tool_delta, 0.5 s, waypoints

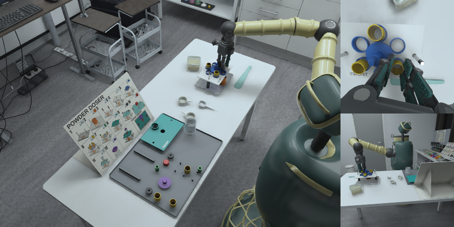R 301 1070 1344, -1 100 0, 74 0 68, 25. Base. Camera 1185, -1 75 67, 100 1 0

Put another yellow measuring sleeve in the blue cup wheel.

R499500495500500500515 B500500500
